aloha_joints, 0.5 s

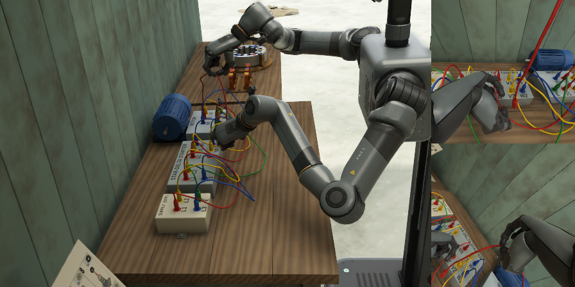R joints 70 52 -43 122 49 -88 52, 579 -45 306, 27 -2 -96, 91 35 24, 0, tips 18 37 108, 24 52 110, 6 45 63, -14 43 56. L joints 29 38 -37 127 31 -77 90, 544 20 110, 2 -62 -79, -97 -21 14, 13, tips 17 -26 107, 26 -67 109, 6 -44 75, -13 -40 67. Torso joints 584. Base. Camera 361 1353 814, 15 -87 -47, -99 -12 -10
[0.501, 0.667, -0.639, 2.214, 0.534, -1.342, 1.573, 0.14, 0.017, -0.026, 0.107, 0.026, -0.067, 0.109, 0.006, -0.044, 0.075, -0.013, -0.040, 0.067, 1.214, 0.907, -0.746, 2.133, 0.863, -1.536, 0.909, 0.00, 0.018, 0.037, 0.108, 0.024, 0.052, 0.110, 0.006, 0.045, 0.063, -0.014, 0.043, 0.056, 0.584, 0.000, 0.000, 0.000]

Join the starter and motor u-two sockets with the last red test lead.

[0.529, 0.617, -0.692, 2.181, 0.483, -1.348, 1.603, 0.14, 0.018, -0.026, 0.107, 0.026, -0.066, 0.109, 0.006, -0.043, 0.075, -0.013, -0.040, 0.067, 1.214, 0.907, -0.745, 2.133, 0.864, -1.536, 0.909, 0.00, 0.019, 0.047, 0.103, 0.023, 0.042, 0.103, 0.006, 0.045, 0.063, -0.013, 0.043, 0.056, 0.584, 0.000, 0.000, 0.000]
